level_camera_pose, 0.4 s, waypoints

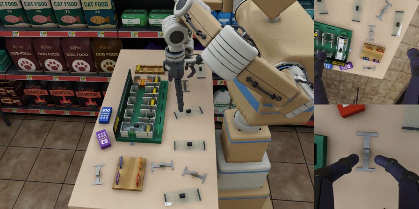R 94 977 1135, -1 98 21, 100 0 3, 24, tips 0 -20 146, 0 20 147. L 24 639 663, 0 100 0, 19 0 -98, 126, tips 0 75 146, 0 -74 147. Base. Camera 1051, -4 72 69, 100 6 0
R524744534499598521600500503024t500500500i500500500 L506660416500600500519500402126t500500500i500500500 B500500500

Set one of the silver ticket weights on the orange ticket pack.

R524758532499598521600500503024t500499500
